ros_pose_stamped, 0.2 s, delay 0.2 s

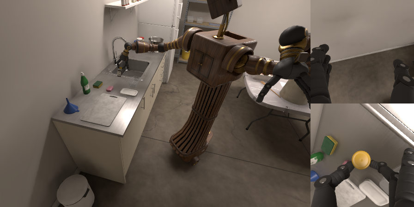R 551 -691 1081, 35 -11 -93, -93 5 -36, 28, tips 0 -25 144, 23 87 141, 0 21 146, -23 87 141. L 451 628 1552, 52 53 -67, 52 -82 -25, 126, tips 0 76 145, 23 -74 147, 0 -74 147, -23 -74 147. Camera 1049 722 1844, -43 -63 -65, -85 52 7
right_pose: {position: {x: 0.5510, y: -0.6912, z: 1.0813}, orientation: {x: -0.670, y: 0.718, z: -0.164, w: 0.094}}
right_gripper: {position: 0.0280}
right_thumb: {thumb_x: 0.0000, thumb_y: -0.0249, thumb_z: 0.1440}
right_index: {index_x: 0.0230, index_y: 0.0873, index_z: 0.1411}
right_middle: {middle_x: 0.0000, middle_y: 0.0208, middle_z: 0.1460}
right_ring: {ring_x: -0.0230, ring_y: 0.0873, ring_z: 0.1411}
left_pose: {position: {x: 0.4508, y: 0.6277, z: 1.5519}, orientation: {x: -0.890, y: -0.208, z: -0.341, w: 0.220}}
left_gripper: {position: 0.1261}
left_thumb: {thumb_x: 0.0000, thumb_y: 0.0758, thumb_z: 0.1449}
left_index: {index_x: 0.0230, index_y: -0.0741, index_z: 0.1465}
left_middle: {middle_x: 0.0000, middle_y: -0.0741, middle_z: 0.1465}
left_ring: {ring_x: -0.0230, ring_y: -0.0741, ring_z: 0.1465}

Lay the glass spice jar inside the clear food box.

right_pose: {position: {x: 0.5245, y: -0.6551, z: 1.0856}, orientation: {x: -0.572, y: 0.807, z: -0.104, w: 0.104}}
right_gripper: {position: 0.0131}
right_thumb: {thumb_x: 0.0000, thumb_y: -0.0048, thumb_z: 0.1364}
right_index: {index_x: 0.0230, index_y: 0.0888, index_z: 0.1405}
right_middle: {middle_x: 0.0000, middle_y: -0.0092, middle_z: 0.1321}
right_ring: {ring_x: -0.0230, ring_y: 0.0888, ring_z: 0.1405}
left_pose: {position: {x: 0.4479, y: 0.6287, z: 1.5514}, orientation: {x: -0.890, y: -0.208, z: -0.342, w: 0.219}}
